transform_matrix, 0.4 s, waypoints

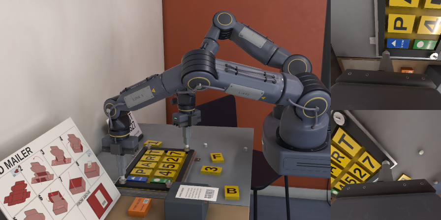R 467 -56 866, 1 0 -100, -62 -78 -1, 0. L 630 253 867, 0 0 -100, -100 5 0, 0. Base. Camera 202 1341 1413, 23 -93 -28, -97 -23 -4
right matrix: 0.784 -0.621 0.009 0.467 -0.621 -0.784 0.002 -0.056 0.006 -0.007 -1.000 0.866; gripper: 0.000
left matrix: -0.046 -0.999 0.004 0.630 -0.999 0.046 -0.003 0.253 0.003 -0.004 -1.000 0.867; gripper: 0.000
base: 0.000 0.000 0.000

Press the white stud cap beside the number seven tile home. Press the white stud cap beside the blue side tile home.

right matrix: 0.784 -0.620 0.004 0.467 -0.620 -0.784 0.004 -0.056 0.001 -0.005 -1.000 0.849
left matrix: -0.047 -0.999 -0.001 0.628 -0.999 0.047 -0.002 0.252 0.002 0.001 -1.000 0.850
